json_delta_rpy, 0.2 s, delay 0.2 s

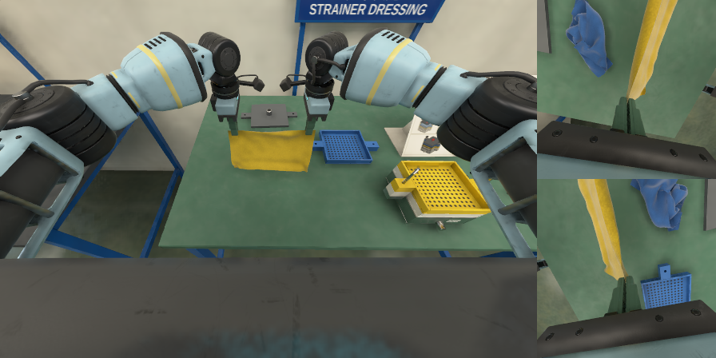R 602 -128 202, 0 0 -100, 100 0 0, 2. L 602 106 201, 0 -1 -100, -100 -1 0, 2. Base. Head 0 54. Camera 151 0 571, 58 0 -81, 0 -100 0

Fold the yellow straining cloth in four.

{"right": {"position": {"x": 0.7, "y": -0.1, "z": -1.6}, "grip": 0.03}, "left": {"position": {"x": 0.8, "y": -0.2, "z": -2.5}, "grip": 0.03}}
